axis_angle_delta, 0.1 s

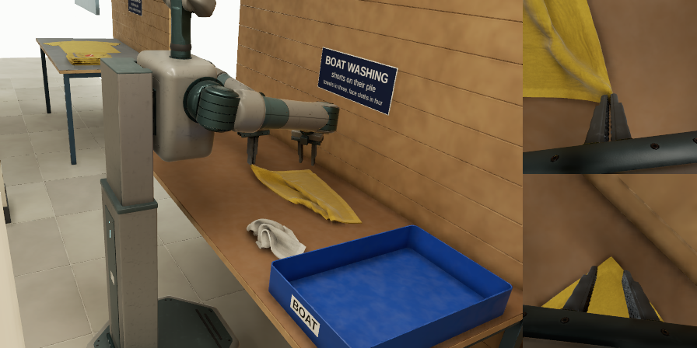R 715 175 861, 27 20 -94, 60 -80 0, 45. L 464 232 873, 0 0 -100, -100 1 0, 4. Base. Camera -459 -1357 1611, 48 78 -40, 87 -49 8

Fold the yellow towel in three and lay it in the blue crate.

right position: 0.1 0.0 -0.1; rotation: 0.17 -0.76 -0.62 0.2
left position: 0.0 0.0 0.0; rotation: 0.96 0.26 -0.08 0.1; gripper: 0.6
base: 0.0 0.0 0.0
